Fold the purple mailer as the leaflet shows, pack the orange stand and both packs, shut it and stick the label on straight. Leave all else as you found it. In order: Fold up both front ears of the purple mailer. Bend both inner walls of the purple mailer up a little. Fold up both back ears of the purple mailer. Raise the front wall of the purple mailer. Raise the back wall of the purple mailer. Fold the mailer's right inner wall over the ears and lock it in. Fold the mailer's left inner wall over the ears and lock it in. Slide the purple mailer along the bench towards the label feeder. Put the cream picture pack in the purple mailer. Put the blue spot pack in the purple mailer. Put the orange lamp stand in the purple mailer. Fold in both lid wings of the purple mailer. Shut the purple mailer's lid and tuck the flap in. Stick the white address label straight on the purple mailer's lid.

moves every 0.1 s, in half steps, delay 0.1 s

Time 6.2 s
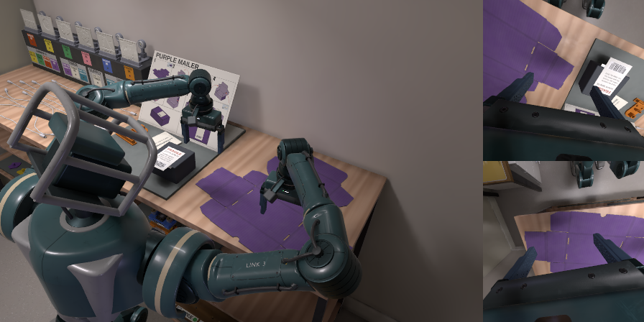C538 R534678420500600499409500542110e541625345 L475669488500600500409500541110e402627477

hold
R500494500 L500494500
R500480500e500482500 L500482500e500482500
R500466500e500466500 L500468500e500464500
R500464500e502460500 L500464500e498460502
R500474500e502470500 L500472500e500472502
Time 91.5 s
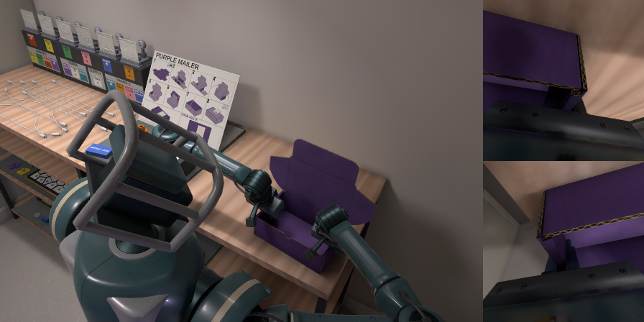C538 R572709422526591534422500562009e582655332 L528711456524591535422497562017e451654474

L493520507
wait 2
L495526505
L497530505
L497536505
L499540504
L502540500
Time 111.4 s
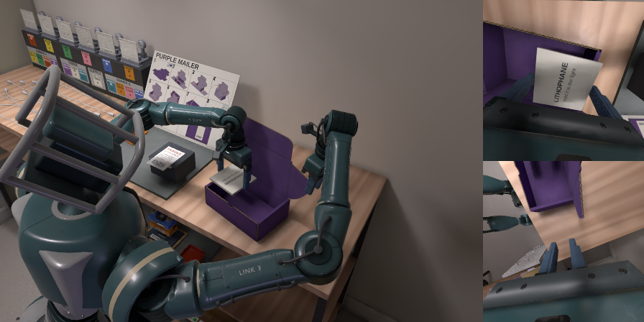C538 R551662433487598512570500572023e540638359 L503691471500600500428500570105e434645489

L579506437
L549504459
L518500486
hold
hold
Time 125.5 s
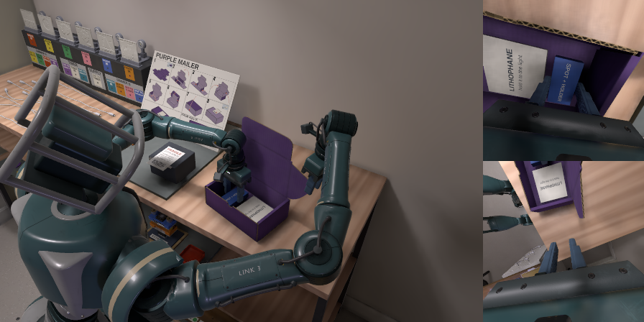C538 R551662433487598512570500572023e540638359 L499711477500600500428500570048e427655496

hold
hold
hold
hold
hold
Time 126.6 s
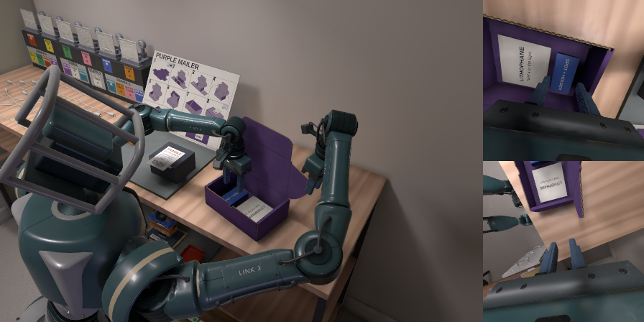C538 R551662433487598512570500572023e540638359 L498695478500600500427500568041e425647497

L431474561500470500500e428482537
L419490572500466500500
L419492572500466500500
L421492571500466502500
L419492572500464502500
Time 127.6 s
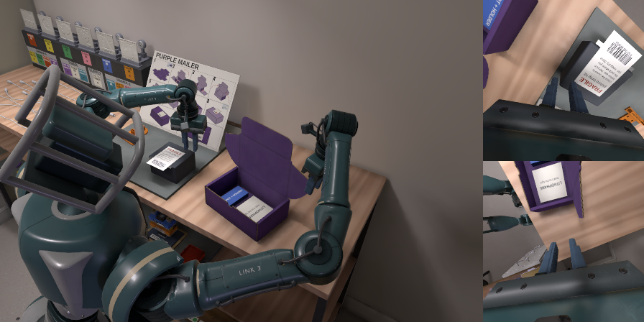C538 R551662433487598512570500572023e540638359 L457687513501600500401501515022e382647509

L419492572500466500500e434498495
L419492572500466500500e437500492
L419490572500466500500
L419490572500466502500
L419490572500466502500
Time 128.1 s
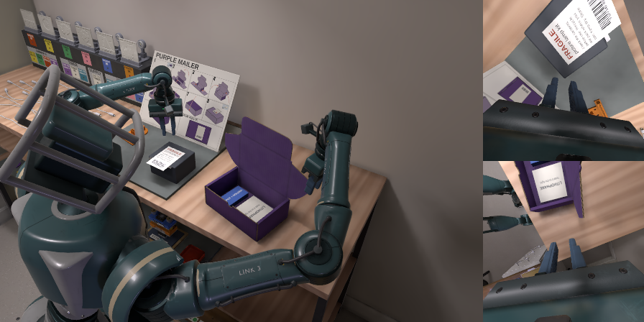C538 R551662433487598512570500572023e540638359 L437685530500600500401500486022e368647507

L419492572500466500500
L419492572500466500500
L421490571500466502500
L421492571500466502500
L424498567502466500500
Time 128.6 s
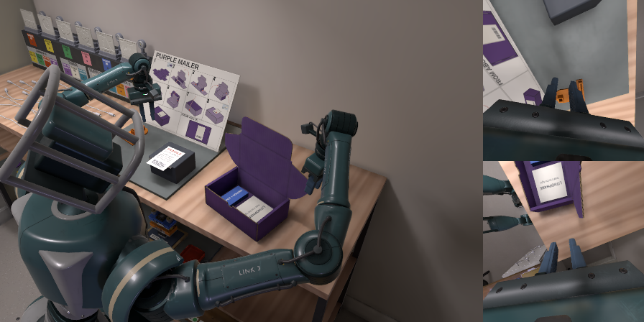C538 R551662433487598512570500572023e540638359 L413682551500600499412499453022e359648505

L429506561502466500500
L441526551500470502500
L457550539500474502500
L471572528502476500500
L479578518502480500500e485516495
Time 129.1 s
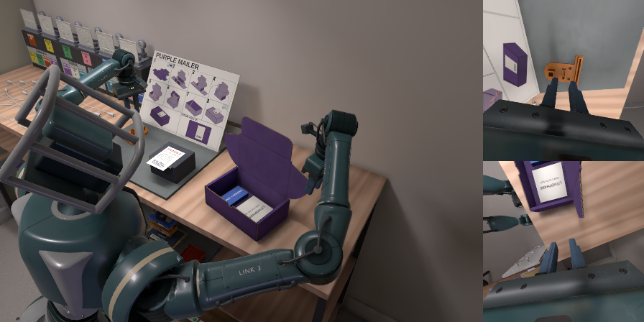C538 R551662433487598512570500572023e540638359 L398689565500600500428500430022e356651504

L487552509500488500500
L496518503
hold
hold
hold
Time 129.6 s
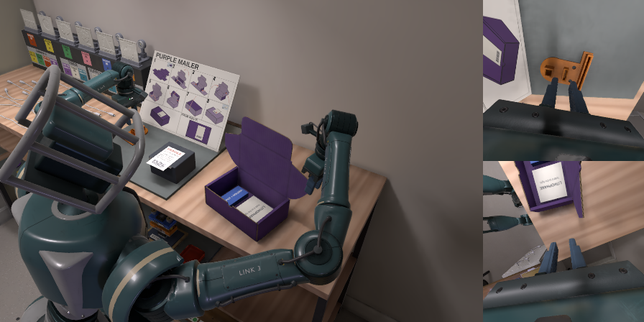C538 R551662433487598512570500571023e540638359 L395698566500600500433500425022e355652504

hold
L503516495
L502532491
L501536494
L500530498500498500500
L500528500
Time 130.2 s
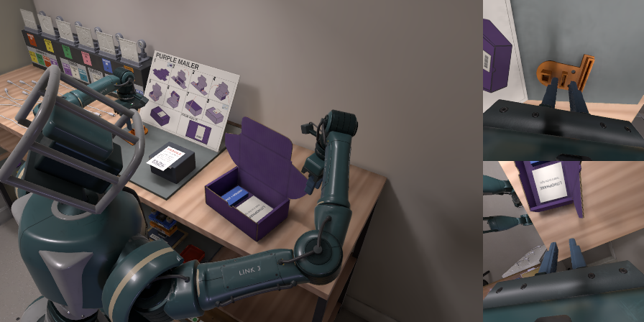C538 R551662433487598512570500572023e540638359 L396705565500600500434500425022e354654504

L500526500
L500518500
hold
hold
hold
L500498500500500500497
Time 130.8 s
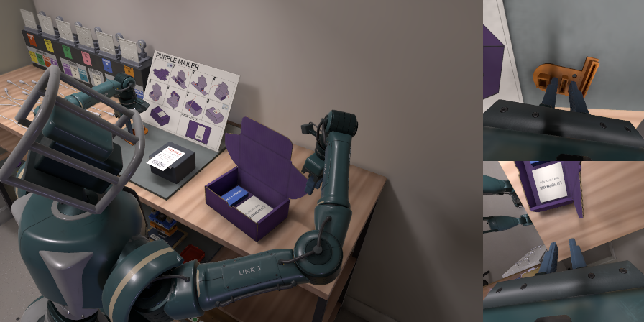C538 R551662433487598512570500572023e540638359 L396708565500600500434500425022e354655504

hold
L500500500500500500497
hold
L500500500500500500497
hold
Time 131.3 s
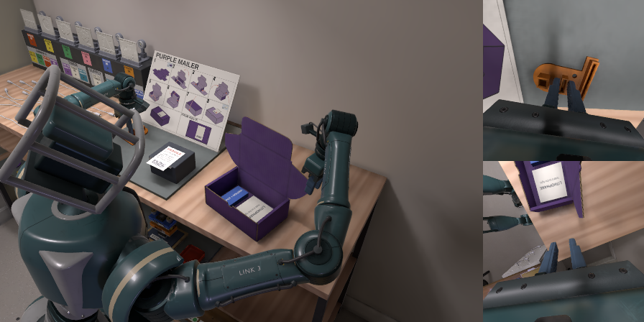C538 R551662433487598512570500572023e540638359 L396708565500600500434500425013e354655504

L500500500500500500497
hold
L500500500500500500497
hold
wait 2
L500470500
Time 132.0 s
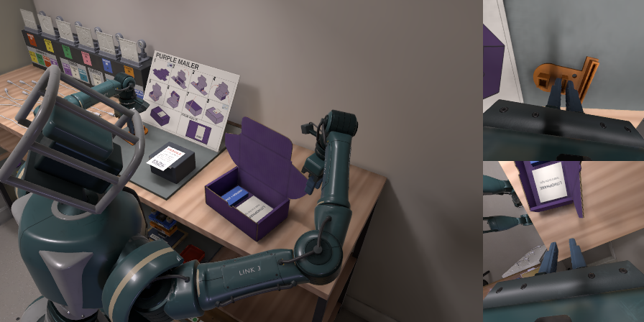C538 R551662433487598512570500572023e540638359 L396708565500600500434500425010e354655504

L500438500
L502410502
L504400499500502500500
L514410487500508500500
L527432474500514500500
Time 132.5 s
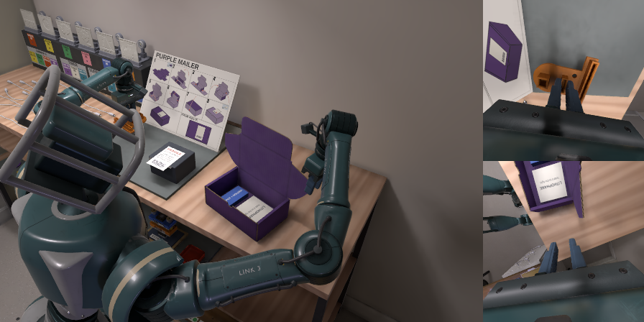C538 R551662433487598512570501571023e540638359 L396689565500600500433500426010e356649504

L550464455500524502500
L568488441500534500500
L574502434500538500500
L574504432498538500500e509496502
L576502432498538500500e517492505
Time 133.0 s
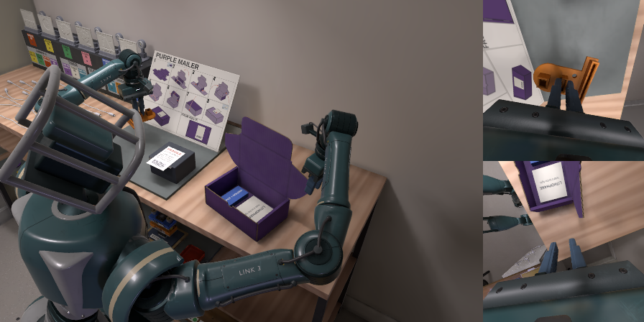C538 R551662433487598512570501572023e540638359 L412682551500600501416500446010e358648505

L576500432500538500500
L576502432500538500500
L576500433498538498500
L574502434498538498500
L574502432500540500500
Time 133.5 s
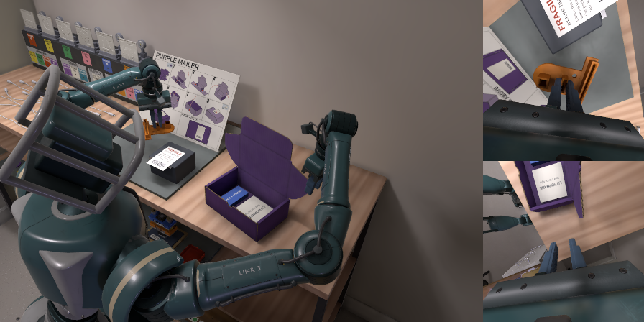C538 R551662433487598512570501572023e540638359 L432683533500600500402500479010e366647507

L574500432500538500500
L574500432498538500500e552488506
L574502434498538500500e560486504
L576502433500538498500e562488502
L576500433500538498500
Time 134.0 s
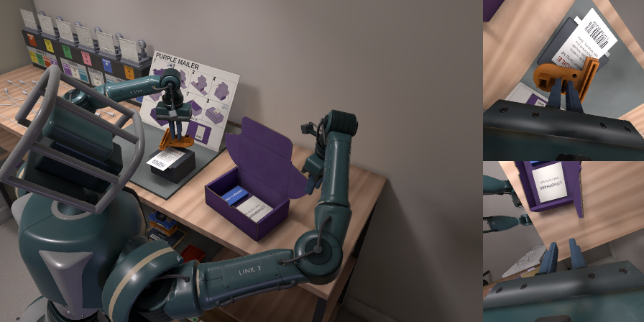C538 R551662433487598512570500572023e540638359 L452683515499600500401499515010e381644508

L574500434500538500500
L574500434500538500500
L574502432500538498500
L574502432500538498500
L574502434500536500500
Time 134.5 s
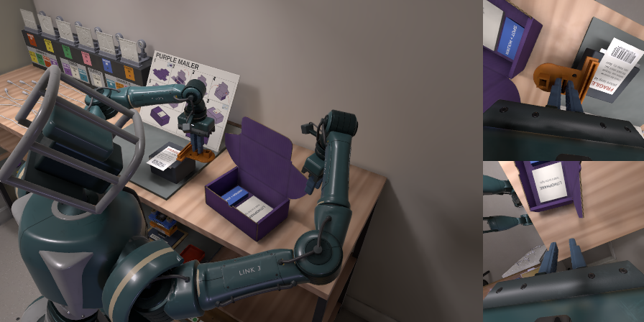C538 R551662433487598512570500572023e540638359 L472683497500600500412500548010e401643506

L576502433500534500500
L576504433500532500500
L578508433500522498500
L582512432500510498500
L584514432
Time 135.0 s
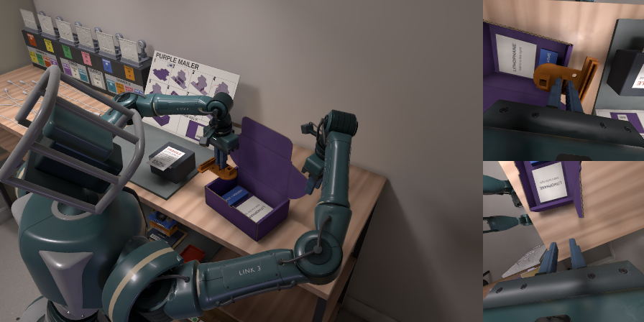C538 R551662433487598512570500572023e540638359 L493685480500600500428500569010e424643497

L584516432500500500500
L584516432
L577514437
L549510459
hold
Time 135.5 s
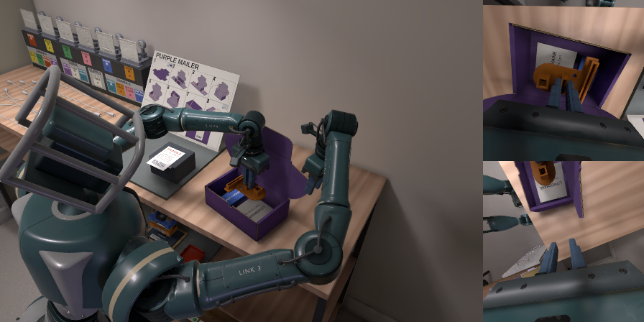C538 R551662433487598512570500572023e540638359 L514689462499600500428500570010e443644480

L500500502
hold
L500504500
L504532499
L506562499
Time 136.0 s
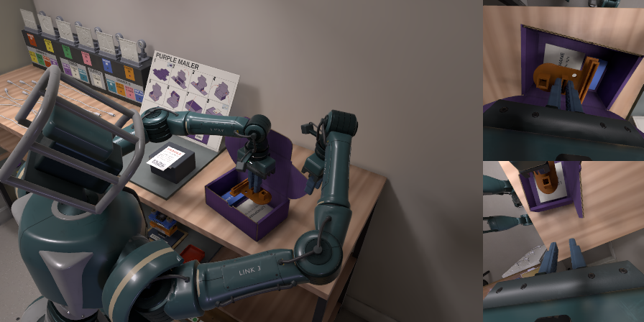C538 R551662433487598512570500572023e540638359 L515690462500600500428500570010e443645480

L505576497
L502574498
L500556500
L500534502
L500516500
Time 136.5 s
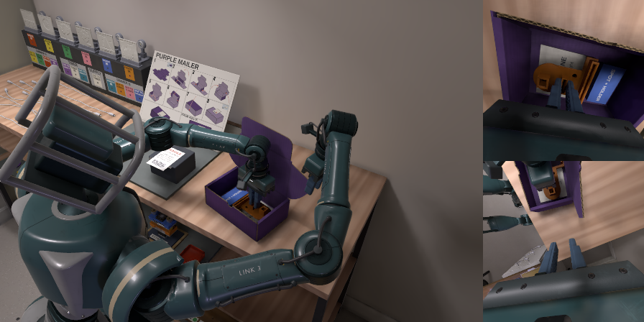C538 R551662433487598512570501572023e540638359 L516707462500600500428500570010e444654481

hold
L500502500
hold
L500502500500500500508
hold
hold
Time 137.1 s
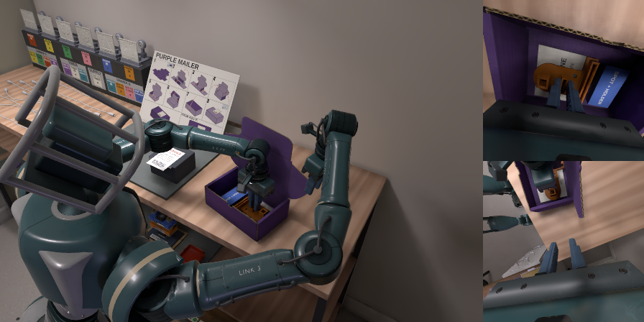C538 R551662433487598512570500572023e540638359 L516708462500600500428500570018e444654481

hold
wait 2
L500454500
L498412502500498500504
L493406506500492500500
L486428511498484500500
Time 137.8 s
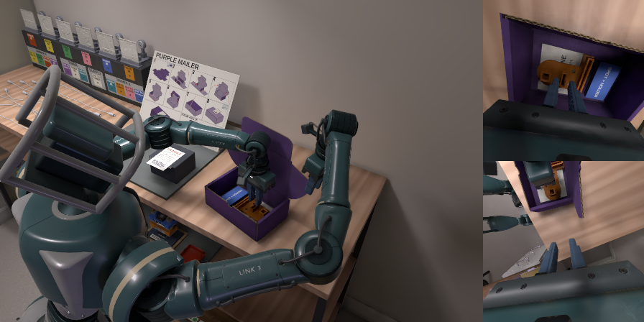C538 R551662433487598512570500572023e540638359 L516697462500600500427500569022e443647480

L477448519496474501500
L472460524496466499500e473472526
L468468525496464499500e469476529
L468468525496462501500e467482527
L468470525496462501500
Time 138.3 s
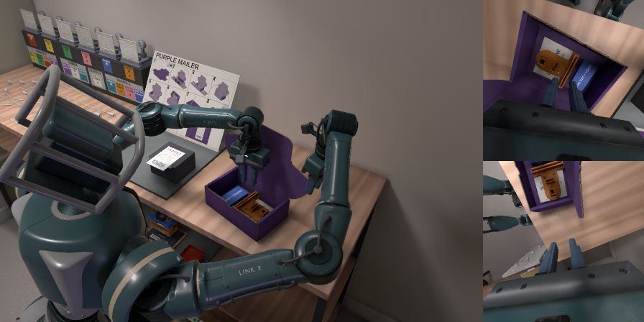C538 R551662433487598512570500572023e540638359 L509684467501600497412502547022e436641487

L471468526496462501500
L471468526496462499500
L468468525496464499500
L468468525496464501500
L468468525496462501500
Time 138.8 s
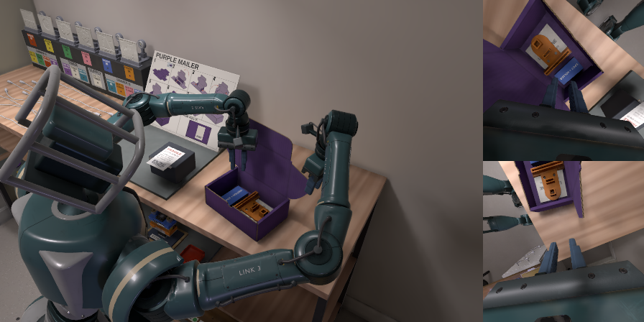C538 R551662433487598512570500572023e540638359 L501676474503600494401504513022e427637493

L470468524496462501500
L471468526496464499500
L471468526496464499500
L469468527494464501500
L469468527496462501500
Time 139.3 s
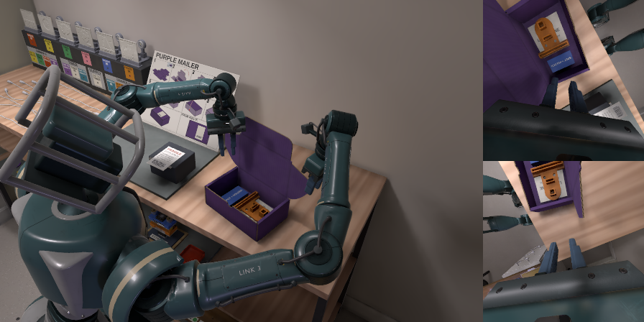C538 R551662433487598512570500572023e540638359 L492667481506599492402504479022e417634498

R499500506 L471468526496462501500
R497496537 L473468526496464501500
R496490570 L478472531496464499500
R493488587498500500500 L499482547494464499500
R492490583 L525492562492466502500
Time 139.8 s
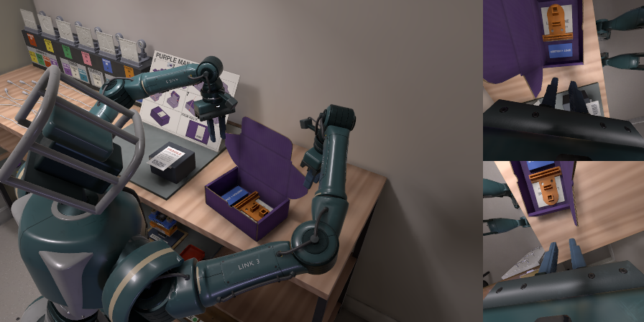C538 R550661443487598512570501572023e537635372 L486659489510599490416503447022e411631500

R496494552 L548502574493468504500
R500498518 L556506574492470502500
L538504547496480501500
L514502518
hold
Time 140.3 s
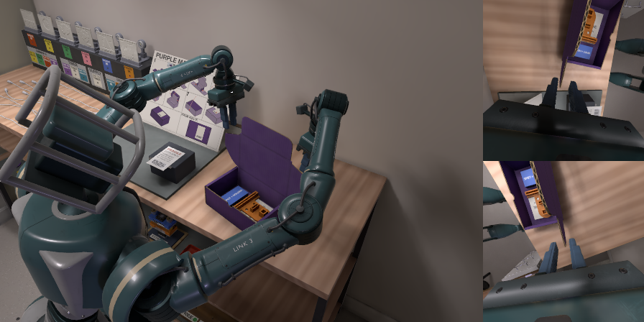C538 R550660452487599511570501571023e534634380 L496659504511598486431497428022e422631494

R500500500
hold
hold
R502500500
R502498500
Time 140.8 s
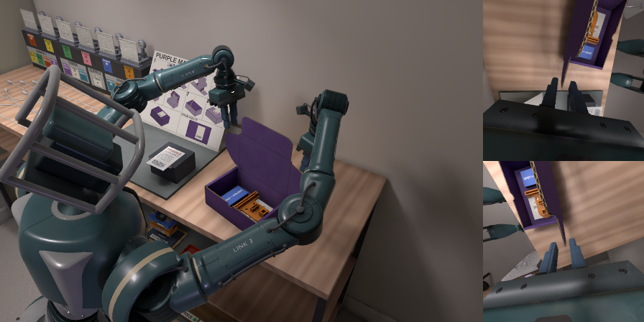C538 R550660452487599511570501571023e534634380 L495659504511598487431498428022e421631494

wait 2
R500500500
hold
R498512500500500500491 L500514498500500500492
R495534503 L501536496
R493552506 L503552495
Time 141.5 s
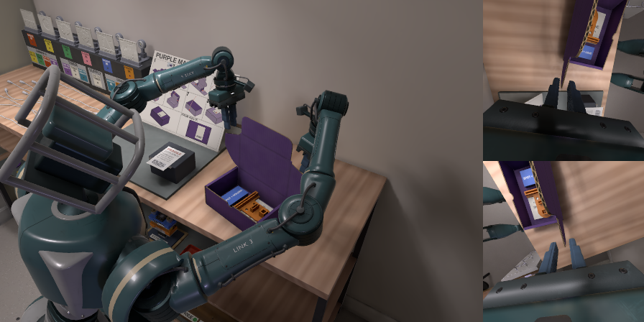C538 R549663452487599511570501571015e535636379 L495663504511599487431498428014e420633496

R491558506 L503556495498500500500
R493544504 L501542496
R496520501 L502520498
R500504500
L500500500
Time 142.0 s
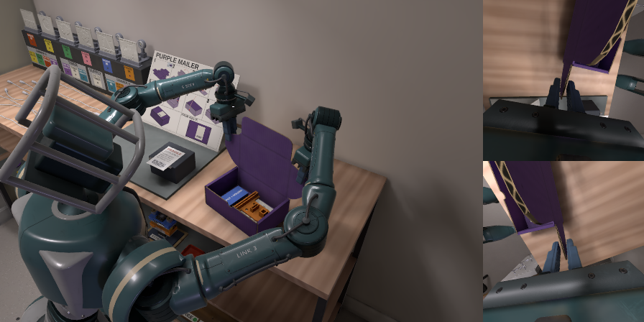C538 R548672453487598511570501571014e537640377 L496671503511598486431498428014e419637498

R500500500498500502486 L500500500500500500486
hold
R500500500500500500500
hold
R498500498500508498500 L497500496500492500500
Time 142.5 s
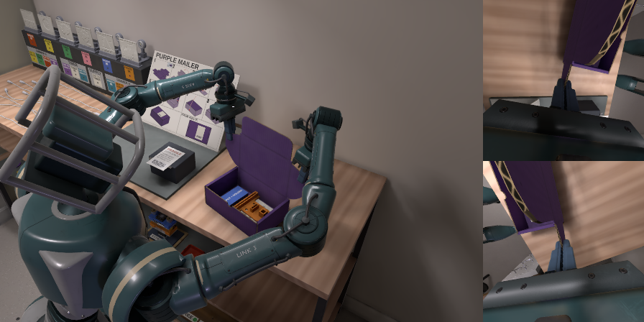C538 R548672453486598511570502571002e537640377 L496671503511598486431498428002e419637498

R493500495500524498500 L494500491500478500500
R488500492502534498500 L491500487502466500500
R486500493502536498500 L493500485502462500500
R486500493502538498500 L493500485500462500500
R486500493500538500500 L493500485500462500500
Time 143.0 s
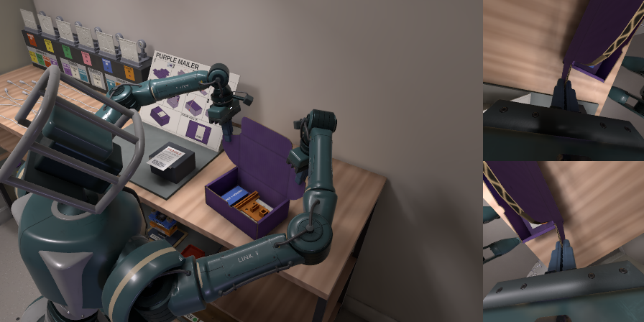C538 R545672451491598515587500549002e538640371 L494671500515598492454500411002e414637500

R487500495500538500500e502490481 L495500485500462500500e484486503
R487500497500538500500 L497500486500462500500
R485500499500538500500 L497500486500462500500
R485500499500538500500 L499500486500462500500
R485500499500538500500 L499500486500462502500
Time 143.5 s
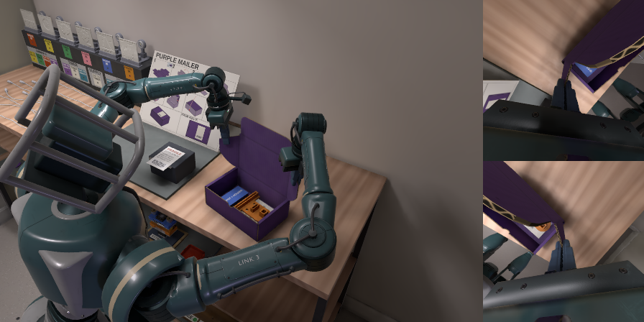C538 R542672449497598517599500516002e539639367 L493671497518598498487500401002e410634501

R485500499500536500500 L501500485498464502500
R486500501500536500500 L501500485498464502500
R486500503500538500500 L501500485500462502500
R487500505500538500500 L503500485500462502500
R487500505500538500500 L505500487500462500500
